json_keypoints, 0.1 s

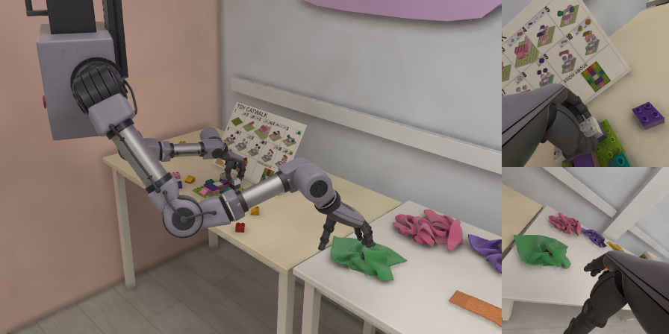R 592 -425 195, 0 0 -100, 100 0 0, 96, tips 15 -12 123, 26 105 124, 5 106 125, -16 106 122, -40 102 103. L 548 367 28, 2 -1 -100, -92 -39 -1, 30, tips 15 -22 124, 22 -67 126, 5 -68 125, -12 -43 55, -28 -40 51. Base. Camera -3 -1400 910, 30 86 -41, 95 -33 1
{"right": {"points": [592.4, -424.7, 315.2, 534.4, -424.8, 195.2, 650.4, -424.8, 195.2], "thumb": [15.0, -12.1, 123.1], "index": [25.9, 105.4, 124.4], "middle": [5.0, 106.3, 125.3], "ring": [-16.1, 106.2, 121.7], "little": [-39.7, 102.0, 103.2]}, "left": {"points": [545.7, 367.8, 147.5, 524.2, 356.9, 27.3, 570.8, 376.4, 27.8], "thumb": [15.0, -22.0, 124.3], "index": [22.3, -67.4, 126.1], "middle": [5.0, -67.6, 125.2], "ring": [-11.8, -42.6, 55.5], "little": [-27.8, -40.5, 51.1]}, "base": [0.0, 0.0, 0.000]}

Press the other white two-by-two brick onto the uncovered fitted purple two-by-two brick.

{"right": {"points": [592.3, -424.6, 315.2, 534.3, -424.7, 195.2, 650.3, -424.8, 195.2], "thumb": [15.0, -12.0, 123.1]}, "left": {"points": [547.2, 359.9, 172.5, 519.8, 347.1, 52.2, 578.2, 370.3, 52.9], "thumb": [15.0, -16.0, 124.3], "index": [23.3, -76.4, 125.1], "middle": [5.0, -75.6, 125.2], "ring": [-11.8, -40.6, 60.5], "little": [-27.8, -38.4, 55.1]}}
